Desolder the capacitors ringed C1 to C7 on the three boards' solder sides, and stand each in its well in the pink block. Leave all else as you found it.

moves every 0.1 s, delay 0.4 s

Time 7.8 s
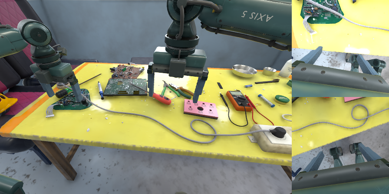C538 R516555325500600500597500477110e581511289 L424572346500600500597500477110e377527288 E514538

hold
R500498500 L500498500
R500493500e500493500 L500493500e500493500
R500485500e500485500 L500485500e500485500
R500479500e500479500 L500479500e500480500
R500475500e499477500 L500475500e500478500
R500475500e499477500 L500475500e500477500
R500477500e500478500 L500477500e500478500
R500477500e500478500 L500478500e500478500
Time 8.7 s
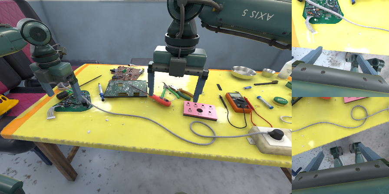C538 R524557323500600500597500475110e589513286 L432574345500600500597500476110e385530287 E514538

R500478500e500478500 L500478500e500478500
R500479500e500478500 L500479500e500478500
R500479500e500478500 L500479500e500478500
R500479500e500479500 L500479500e500478500
R500480500e500479500 L500479500e500479500
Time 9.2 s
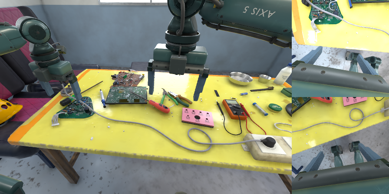C538 R519555324500600500597500476110e584512287 L427572345500600500597500477110e380529287 E514538

R500481500e500480500 L500481500e500480500
R500486500e501483501 L500486500e500482500
R500493500e501490501 L500493500e500489500
hold
hold
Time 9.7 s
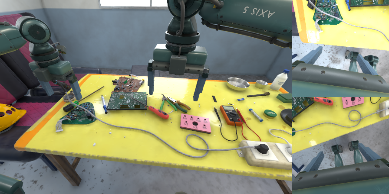C538 R517556324500600500597500476110e582512287 L425573346500600500597500477110e378529287 E514538

hold
hold
R500499500500500500460 L508498499501500500466
R500500500500500500460 L517497497503500499500
R500500500500500500460 L530496494505500499500
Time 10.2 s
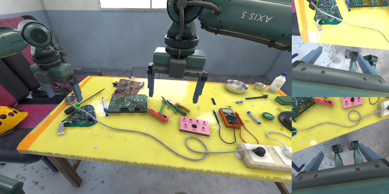C537 R516561326500600500597500476110e581517289 L424578347500600500597500477110e377534289 E514538

R500500500500500500460 L541495491507500499500
R500500500500500500460 L548494490508500498500
R500500500500500500460 L551493489508500497500e514487515
R500500500500500500460 L552493489508500498500e519484519
R500500500500500500462 L553493489508501498500e523482521
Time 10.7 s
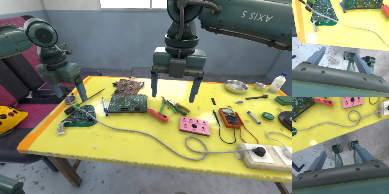C537 R516561326500600500597500476087e581517289 L434577346501600505597500477087e378533291 E514538

L553493489508501497500e526482521
L552493489508500497500e530483522
L550493490508500498500e533484522
L546493491507500498500e534483519
L535495493505500498500e526485512
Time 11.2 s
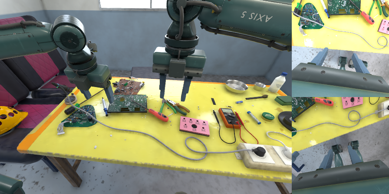C538 R519559325500600500597500476037e583515289 L467571338505597522597500476076e393521302 E514538

L522497496504501498500e517492507
L510498498
L503499499
L500500500500500500500
hold
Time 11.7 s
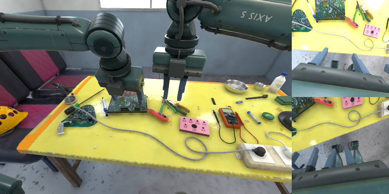C537 R516561326500600500597500476026e580517289 L484570335508594532597500477076e404516310 E514538

hold
R500500500500501501500
R498501499499502503500
R495503499498503506500
R493505498497505510500
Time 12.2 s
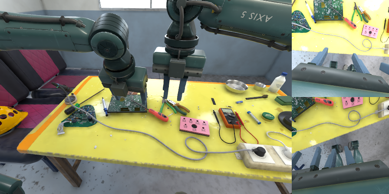C537 R516561326500600500597500476026e581517289 L486570334508594533597500476076e406516311 E514538

R490506498496507513500
R488506497494509516500
R486505497492512518500e517518497
R485503497491515521500e518518496
R485500498489517524500
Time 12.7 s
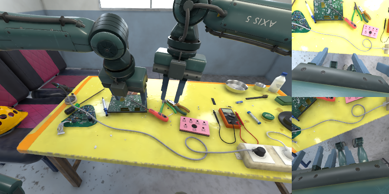C537 R513563325489599497595510470026e583520289 L486570334508594533597500476076e406516311 E514538

R486496500486519526500
R488492503484522527500
R491488506481525529500
R497485510478527530500
R505482516475529531500
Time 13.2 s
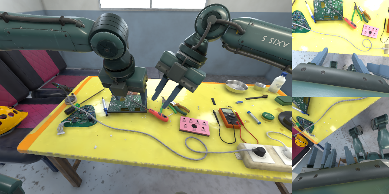C537 R505564324445583489570538439026e594534287 L486570334508594533597500476076e406516311 E514538

R514480522473531532500
R525481527471532533500
R537483532468533534500
R548487535466533535500
R560492537465534536500
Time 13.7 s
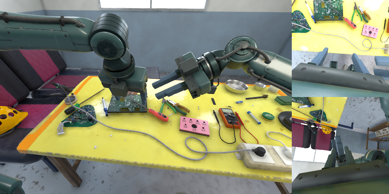C537 R504557329410543500513529405026e605548280 L486570334508594533597500476076e406516311 E514538

R571498536465534537500
R581505533465534539500
R588511527466534540500
R595517520467535542500
R600523511469536544500e512499460
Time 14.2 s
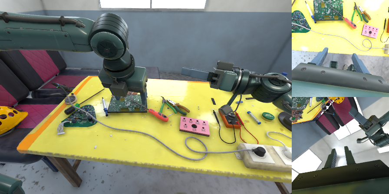C537 R534550349417494555455449427026e620564257 L486570334508594533597500476076e406516311 E514538

R601527501472536546500e511493462
R601528490476537548500e509489465
R597530479480538549500e508484467
R589530470484538547500e506482471
R579527464489538544500e504482476
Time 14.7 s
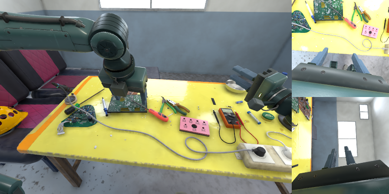C538 R583557357470495595488401491026e629563238 L489568334508594533597500476076e409513311 E514538

R570526458492539542500e503482478
R560523453495539539500e502481479
R551520451498538535500
R543518449500538532500
R535516449501537529500
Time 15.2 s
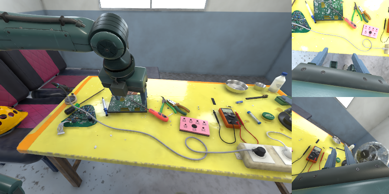C537 R631576339537531588574433492026e631555219 L486570334508594533597500476076e406516311 E514538

R528512449502536525500
R521510450502534521500
R516509453501532519500
R511507456501530516500
R507504460502528513500
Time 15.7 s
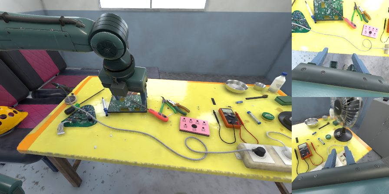C537 R653585311561560551574480436026e630546209 L486570334508594533597500476076e406516311 E514538

R504502464501525511500
R502501468501522509500
R501501472500519507500
R500501477500516505500
R499500482500513504500
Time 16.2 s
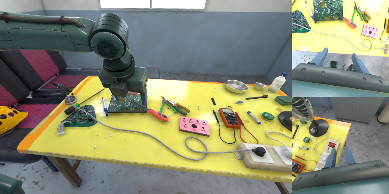C537 R659588289562575521535497407026e629540203 L486570334508594533597500476076e406516311 E514538

R499499487500509503500
R499499493500505502500
R500500497
hold
hold
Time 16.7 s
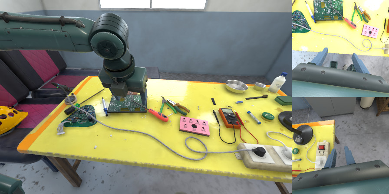C537 R659588276558582503504500400026e628536199 L486570334508594533597500476076e406516311 E514538

hold
B500502504
B501506514
B503512528
B504518540
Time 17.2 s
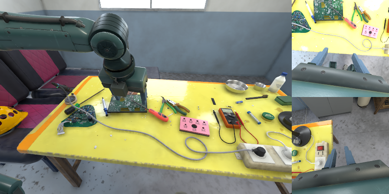C537 R659588275557582502502500400026e627535199 L486570334508594533597500476076e406516311 E514538

B504523551
B504527560
B505530569
B505532573
B505533575
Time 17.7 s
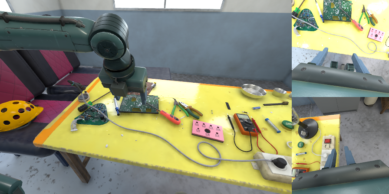C537 R658585283557582504507500400026e630532205 L483567333507594534598500481076e404512306 E514538

B505533575
B505532573
B505531569
B504527562
B504523552
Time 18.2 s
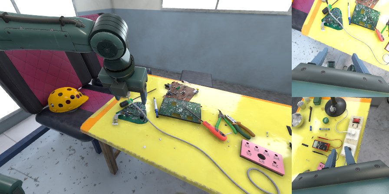C537 R656585283557582504508500400026e629532206 L481567333507594534598500481076e402512306 E514538

B503519542
B502513530
R500500500500500500500 B501507518
B502502508
B505501510
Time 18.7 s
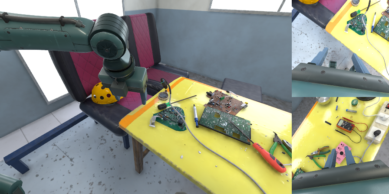C538 R659586281557582502504500400026e630534202 L486568338508594533597500477076e409514314 E514538

B510503521
B517505535
B523507547
B527508556
R500500500 B530510564
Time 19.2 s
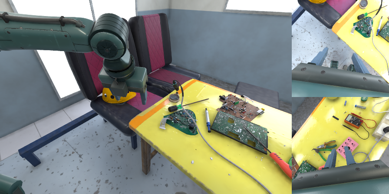C538 R662587278557582503505500400026e633534202 L488569333507594534598500478076e408514308 E514538

B533511571
B535511575
B536511576
B535512575
B534511572
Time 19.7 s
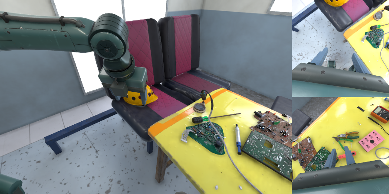C537 R657585286557582504507500400026e630533210 L482567337507594534598500481076e403513310 E514538

B531510567
B528509560
B523507550
B519505539
B513504527
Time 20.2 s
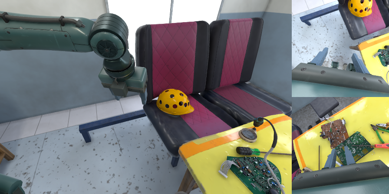C538 R660585284557582504507500400026e632532207 L485567335507594534598500480076e406512308 E514538

B507502515
hold
hold
hold
hold
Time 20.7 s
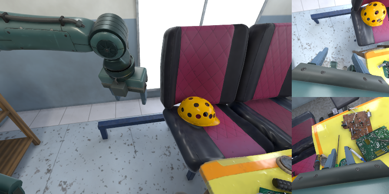C537 R656586276557582502504500400026e626534200 L483568333508594533597500477076e403514308 E514538

hold
E493501
E474502
E444505
E412507
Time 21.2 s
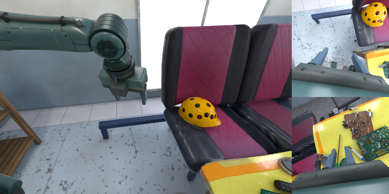C537 R657586274557582502503500400026e626534199 L484568332508594533597500477076e404514309 E514538

E383510
E362512
E349513
E348513
E357512
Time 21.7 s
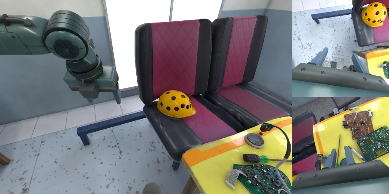C538 R651582303556582513522500403026e635529223 L470564327502594534600500496076e396510288 E495539

E376510
E404508
E439505
hold
hold
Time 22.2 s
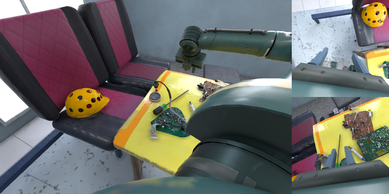C542 R554583389531582548584500446026e600530321 L409565279477594526574500567076e383510200 E450543

hold
hold
hold
hold
R504504505500501499500
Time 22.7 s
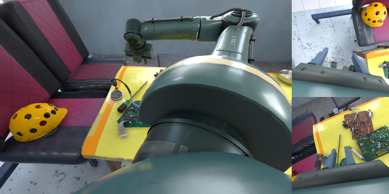C544 R502582399513582556597500477026e567529350 L401563247470594516548500588076e403509164 E438544

R510508511501502498500
R518515520501503497500
R525521527501504496500
R529524531502505496500
R530526533502506495500
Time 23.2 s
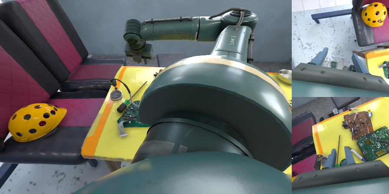C544 R502583400514582556597499477026e567529350 L401563247470594516547500588076e403509163 E438544

R531526534502506495500
R532527535502506495500
R532526535502506495500
R531527534502505494500
R531526534502505494500
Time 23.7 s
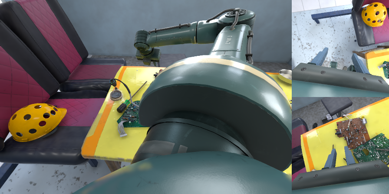C544 R517595416526579556594492468026e566529351 L401563247470594516547500588076e403509163 E438544

R531527534502506495500
R529525532502505495500
R527523529502505495500
R520517521502504497500
R512511513501502498500
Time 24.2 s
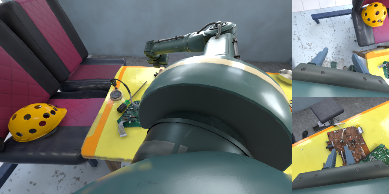C544 R534609435540573555589484458026e561537354 L401563247470594516547500588076e403509163 E438544

R505505507
hold
hold
hold
hold
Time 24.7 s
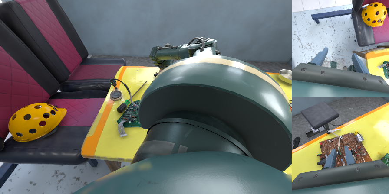C544 R546618447548569554585479451026e552550357 L401563246470594516547500588076e403509163 E438544

hold
hold
hold
hold
R500503500500500500493
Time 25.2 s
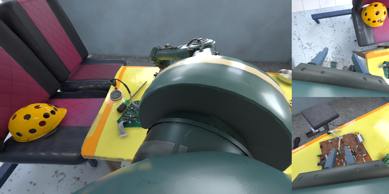C544 R545618447548569554585479452026e552550357 L401563247470594516547500588076e403509163 E438544

R501507501
R501514502
R501519502501499500500
R501522502
R501520502501499499500
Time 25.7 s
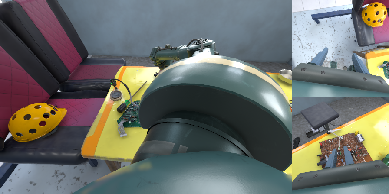C544 R545620447548569554585479451019e551551357 L401563247470594516547500588076e403509163 E438544

R500516501
R501510501
hold
hold
R499500500
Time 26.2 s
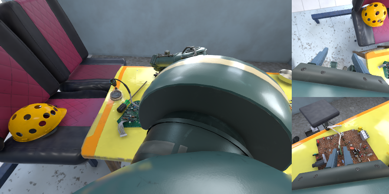C544 R546630448548568555585479453019e547558356 L401563247470594516547500588076e403509163 E438544

hold
hold
hold
hold
hold
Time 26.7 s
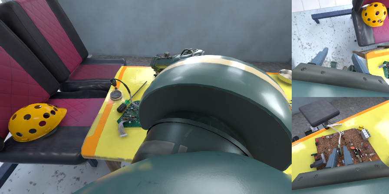C544 R546631448548568555585479453019e547559356 L401563247470594516547500588076e403509163 E438544

hold
R500502500500499501500
R500504500500499502500
R500506499501499503500
R499507499501499504500
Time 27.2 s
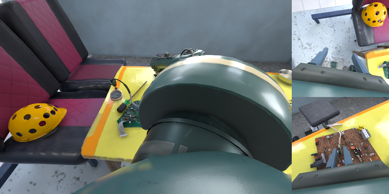C544 R546631448548568555585479453019e546559356 L401563247470594516547500588076e403509163 E438544

R500506499500499504500
R500505500500499502500
R500503500500499501500
hold
hold
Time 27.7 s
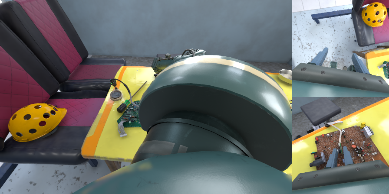C544 R546633448543570557587484454019e548559356 L401563247470594516547500588076e403509163 E438544

hold
hold
hold
R501500500
hold
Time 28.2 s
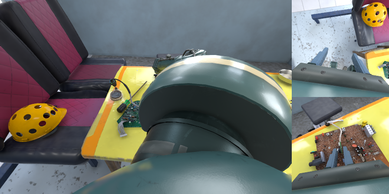C544 R546635448541571557588485455019e548559356 L401563247470594516547500588076e403509163 E438544

hold
hold
hold
R500501500
R500502500
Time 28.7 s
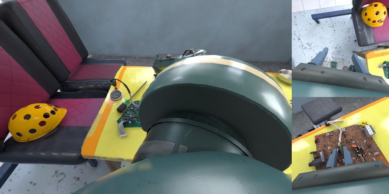C544 R546635448541571557588485455019e548559356 L401563247470594516547500588076e403509163 E438544

R499503500
R499503500
R499503500
R500503500
R500503500
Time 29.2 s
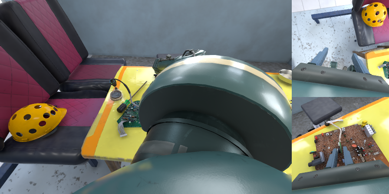C544 R546635448542571557588485455019e548559356 L401563247470594516547500588076e403509163 E438544

R500500500
hold
hold
R501500500
hold
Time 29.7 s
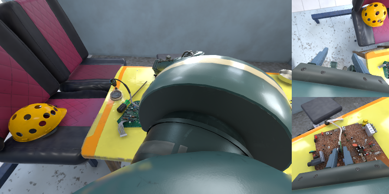C544 R546636448541571557588485455019e547560356 L401564247470594516547500588076e403509163 E438544

hold
R500500500500500500481
hold
hold
hold
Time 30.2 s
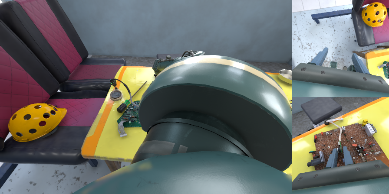C544 R546636448541571557588485455019e548560356 L401563247470594516547500588076e403509163 E438544

hold
hold
hold
hold
hold
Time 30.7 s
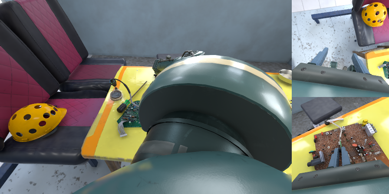C544 R546636448541571557588485455010e548560356 L401563247470594516547500588076e403509163 E438544

hold
R499495500
R499489500
R500481500
R500474500
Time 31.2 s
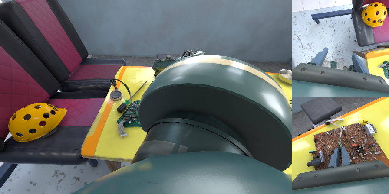C544 R546636448541571557588485455010e548560356 L401563247470594516547500588076e403509163 E438544

R501469500
R500467500
R500466500
R500467500
R500466500
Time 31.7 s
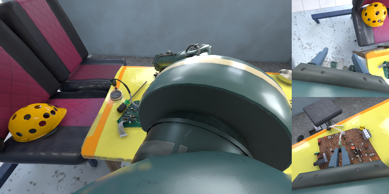C544 R546625447542571557588485455010e553552356 L401563246470594516547500588076e403509163 E438544

R501467500
R506470499
R512475497
R524483493500499499500
R537491489
